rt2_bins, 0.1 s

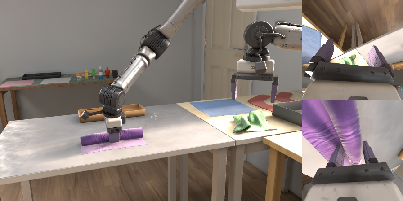R 372 -548 28, -25 -22 -94, -69 -64 33, 51. L 378 -44 226, 0 0 -100, 0 -100 0, 94. Base. Camera 1174 11 409, -87 -42 -25, -43 90 -2

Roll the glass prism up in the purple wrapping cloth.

0 127 127 128 154 100 126 116 128 128 128 128 128 128 0 128 128 128
